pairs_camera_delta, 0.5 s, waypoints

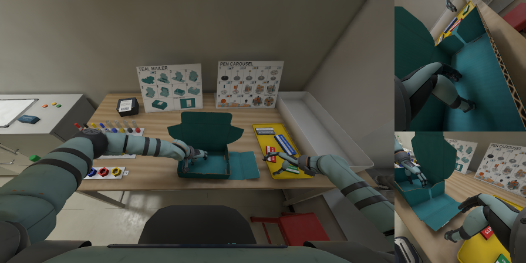R 341 161 616, -56 64 53, -30 -75 59, 60, tips 13 3 104, 18 75 105, 4 75 105. L 10 159 708, 0 61 79, -89 36 -27, 62, tips 12 -1 104, 17 -76 105, 3 -75 105. Base. Head 0 49. Camera 666, 0 -62 -78

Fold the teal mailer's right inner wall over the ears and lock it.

R: position x=+0 y=+17 z=+51 rotation rx=-0.5 ry=-0.1 rz=+0.0 grip=-1 thumb thumb_x=+0 thumb_y=+0 thumb_z=+0 index index_x=+0 index_y=+0 index_z=-1 middle middle_x=+0 middle_y=+0 middle_z=+0 | L: position x=-2 y=+8 z=+9 rotation rx=+0.1 ry=+0.2 rz=+0.1 grip=-15 thumb thumb_x=+1 thumb_y=-5 thumb_z=+0 index index_x=+0 index_y=+2 index_z=+0 middle middle_x=+0 middle_y=+0 middle_z=+1 | base forward=+0 left=+0 turn_left=+0.0
